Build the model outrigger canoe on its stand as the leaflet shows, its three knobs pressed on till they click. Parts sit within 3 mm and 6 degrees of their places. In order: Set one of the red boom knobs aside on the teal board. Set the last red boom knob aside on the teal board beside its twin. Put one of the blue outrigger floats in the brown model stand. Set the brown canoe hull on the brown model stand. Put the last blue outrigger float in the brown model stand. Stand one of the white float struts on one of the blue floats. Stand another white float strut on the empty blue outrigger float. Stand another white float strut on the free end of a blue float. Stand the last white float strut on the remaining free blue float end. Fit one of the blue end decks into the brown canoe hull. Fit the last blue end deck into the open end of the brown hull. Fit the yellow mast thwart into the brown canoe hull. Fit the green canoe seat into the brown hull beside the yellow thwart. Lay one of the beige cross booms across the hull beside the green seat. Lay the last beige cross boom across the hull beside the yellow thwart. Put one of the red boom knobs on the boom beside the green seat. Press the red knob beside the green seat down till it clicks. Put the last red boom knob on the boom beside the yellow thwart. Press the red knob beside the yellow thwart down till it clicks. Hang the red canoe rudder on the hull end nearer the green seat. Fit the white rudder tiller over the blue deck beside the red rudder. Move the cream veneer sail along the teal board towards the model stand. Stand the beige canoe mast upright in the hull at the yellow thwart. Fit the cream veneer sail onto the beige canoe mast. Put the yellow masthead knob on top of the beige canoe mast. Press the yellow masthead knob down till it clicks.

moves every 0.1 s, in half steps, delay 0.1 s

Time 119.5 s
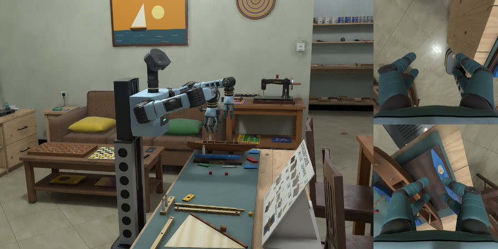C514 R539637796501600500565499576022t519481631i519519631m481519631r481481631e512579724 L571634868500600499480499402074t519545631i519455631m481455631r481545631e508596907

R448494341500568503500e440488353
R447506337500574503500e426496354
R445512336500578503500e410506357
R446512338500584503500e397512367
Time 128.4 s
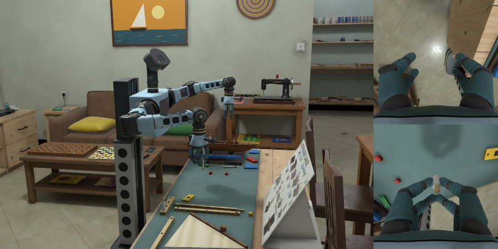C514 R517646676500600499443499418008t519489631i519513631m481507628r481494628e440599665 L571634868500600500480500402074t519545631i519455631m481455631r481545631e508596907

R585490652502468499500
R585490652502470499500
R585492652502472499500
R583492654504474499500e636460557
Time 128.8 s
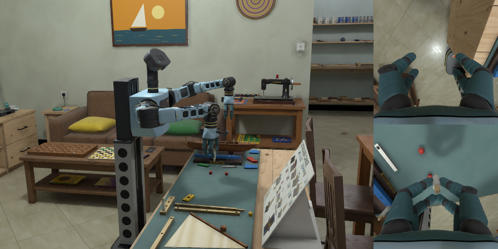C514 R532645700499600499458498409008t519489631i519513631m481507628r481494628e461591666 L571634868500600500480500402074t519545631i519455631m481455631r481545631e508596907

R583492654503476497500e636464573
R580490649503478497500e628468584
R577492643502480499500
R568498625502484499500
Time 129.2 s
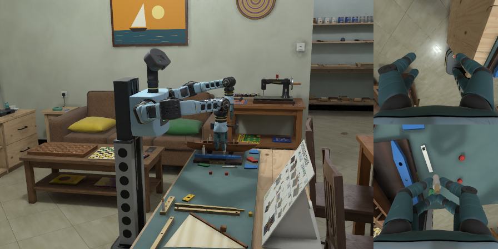C514 R546643724499600499471499404008t519489631i519513631m481507628r481494628e483585676 L571634868500600500480500402074t519545631i519455631m481455631r481545631e508596907

R553510601502488499500
R538520569503492497500
R520526538
R508524517
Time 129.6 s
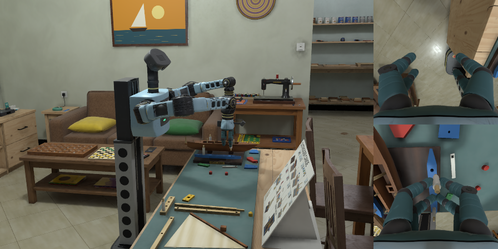C514 R556645740499600499477499403008t519489631i519513631m481507628r481494628e498584689 L571634868500600500480500402074t519545631i519455631m481455631r481545631e507596907

hold
hold
hold
hold
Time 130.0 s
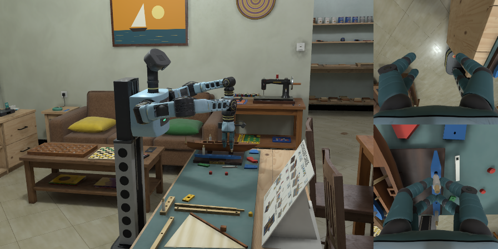C514 R556647741500600500478500403008t519489631i519513631m481507628r481494628e499586690 L571634868500600500480500402074t519545631i519455631m481455631r481545631e507596908

hold
hold
hold
R497500497
R496500495
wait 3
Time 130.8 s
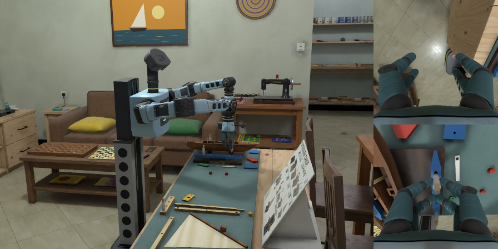C514 R556647741500600500478500403008t519489631i519513631m481507628r481494628e499586690 L571634868500600500480500402074t519545631i519455631m481455631r481545631e507596908

hold
R499508498497500503500
R500518500494500505500
R500522500494500505500
R498518501495500504500
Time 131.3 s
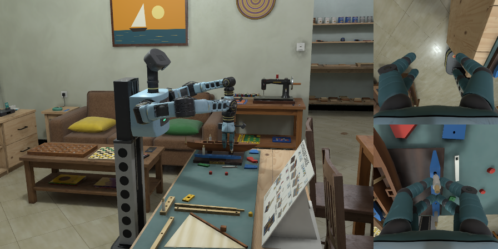C514 R556649741499600499478499403008t519489631i519513631m481507628r481494628e500586691 L571634868500600500480500402074t519545631i519455631m481455631r481545631e507596907

hold
R497504500
hold
hold
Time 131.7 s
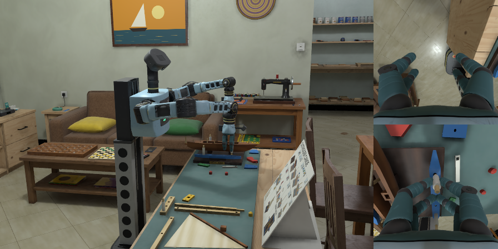C514 R556651741497600497478496403008t519489631i519513631m481507628r481494628e501587692 L571634868500600500480500402074t519545631i519455631m481455631r481545631e507596908

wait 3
R499500498
R497502500499500498500
R498506501
R498510501
R497512500
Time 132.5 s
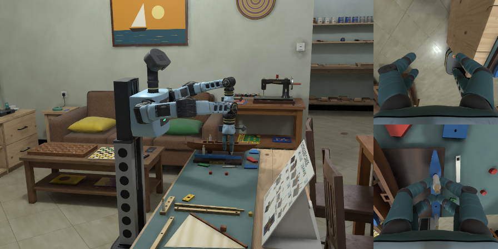C514 R556652741497600496478496403008t519489631i519513631m481507628r481494628e501587692 L571634868500600500480500402074t519545631i519455631m481455631r481545631e507596908

R497514497
R497514497
R499514498
R497512500
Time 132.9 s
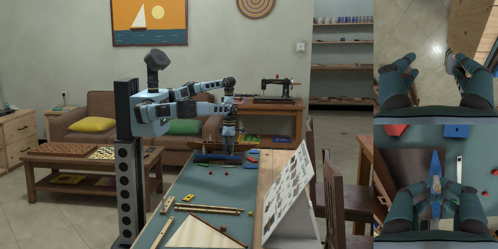C514 R556654741497600496478496403008t519489631i519513631m481507628r481494628e501588692 L571634868500600500480500402074t519545631i519455631m481455631r481545631e507596908

hold
hold
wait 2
Rt500504499i500493498m500498499r500502499
Rt500499500i500499500m500499500r500499500
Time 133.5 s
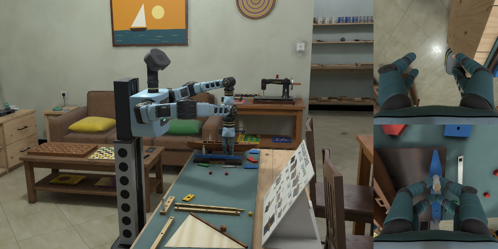C514 R556655742497600496478496403008t519489631i519513631m481507628r481494628e502589692 L571634868500600500480500402074t519545631i519455631m481455631r481545631e507596908

Rt500498500i500502500m500502500r500498500
Rt500496500i500504500m500504500r500496500
Rt500494500i500506500m500507501r500493501
Rt500494500m500508502r500492502
Rt500496500i500502500m500507502r500492502
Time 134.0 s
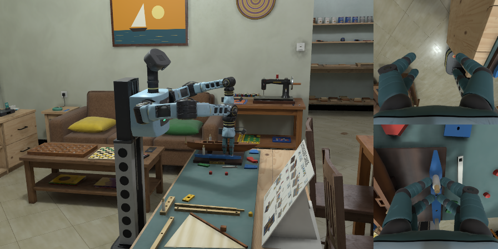C514 R556655742497600496478496403016t519485631i519517631m481510628r481490628e502589692 L571634868500600500480500402074t519545631i519455631m481455631r481545631e507596908

Rm500506502r500494502
hold
hold
R499468498m500502501r500498501e498480504
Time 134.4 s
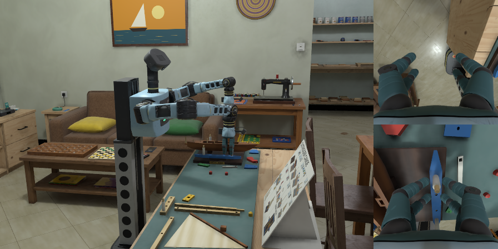C514 R556655742498600496478496403022t519481631i519519631m481517631r481483631e502589692 L571634868500600500480500402074t519545631i519455631m481455631r481545631e507596908

R495436494r500498500
R483410470500502500500m500501500
R464406439
R443432402500506500500
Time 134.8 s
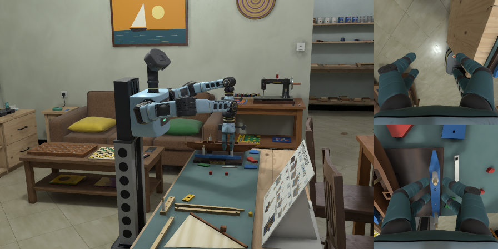C514 R556648740498600496477496403022t519481631i519519631m481519631r481481631e500585692 L571634868500600499480500402074t519545631i519455631m481455631r481545631e507596907

R428466373500506500500
R420492357500508500500e389514407
R415506350501510502500e379522415
R415508350501512502500
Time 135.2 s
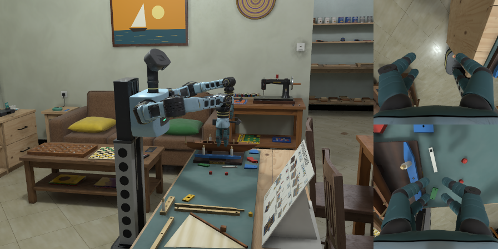C514 R546639723499600496474496403022t519481631i519519631m481519631r481480631e485584678 L571634868500600499480500402074t519545631i519455631m481455631r481545631e507596907

R412510350501512502500
R413510349500512500500
R412510350500512500500
R412510350498514501500
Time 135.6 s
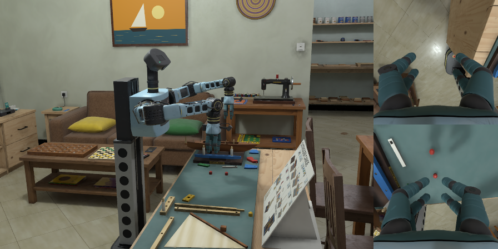C514 R532641698499600498468498405022t519481631i519519631m481519631r481480631e463589667 L571634868500600499480500402074t519545631i519455631m481455631r481545631e507596907

R412510350498514501500
R413510349498514501500
R413510349500514500500
R413510349500514500500
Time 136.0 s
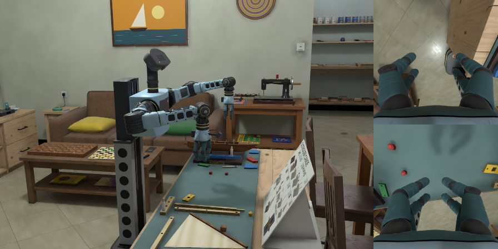C514 R518642674499600499461498408022t519481631i519519631m481519631r481480631e443597665 L571634868500600499480500402074t519545631i519455631m481455631r481545631e508596907

R412510350498514501500e432534514
R412510350498514501500e448528512
R412510350498514501500e462524510
R412510350500512500500
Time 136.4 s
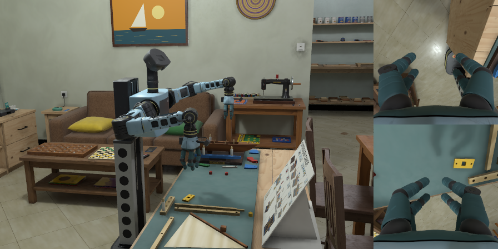C514 R504643650500600499454499411022t519481631i519519631m481519631r481480631e431603666 L571634868500600500480500402074t519545631i519455631m481455631r481545631e508596907

R412510350498512501500
R413510352498512501500
R413510354498510501500
R419508365498508501500
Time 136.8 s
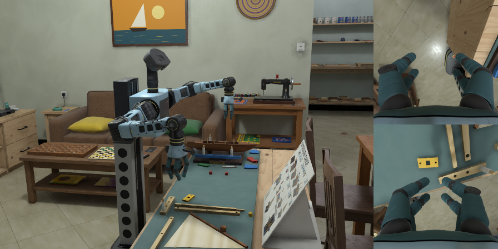C514 R490645626500600501448501415022t519481631i519519631m481519631r481480631e428604667 L571634867500600500480500402074t519545631i519455631m481455631r481545631e508596907

R427508379497508500500
R439510400
R451512421496504501500
R468516448
